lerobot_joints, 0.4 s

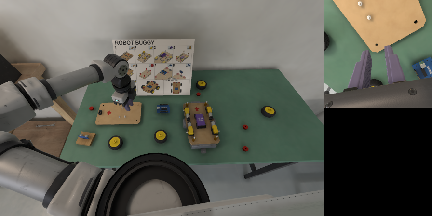R joints -73 104 97 121 81 76 69, 642 92 116, -1 -1 -100, 90 -43 0, 22. Torso joints 652. Base. Head -7 54. Camera 242 -9 634, 58 -7 -81, -13 -99 0
{"j1.pos": -73.0, "j2.pos": 104.4, "j3.pos": 97.3, "j4.pos": 121.4, "j5.pos": 80.8, "j6.pos": 76.5, "j7.pos": 69.1, "grip.pos": 20, "t1.pos": 652.3, "forward.pos": 0.0, "left.pos": 0.0, "turn_left.pos": 0.0, "pan.pos": -7.4, "tilt.pos": 54.3}

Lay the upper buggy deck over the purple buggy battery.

{"j1.pos": -73.4, "j2.pos": 102.4, "j3.pos": 100.4, "j4.pos": 111.3, "j5.pos": 81.9, "j6.pos": 75.8, "j7.pos": 69.5, "grip.pos": 20, "t1.pos": 652.4, "forward.pos": 0.2, "left.pos": 0.1, "turn_left.pos": 0.0, "pan.pos": -7.3, "tilt.pos": 54.3}
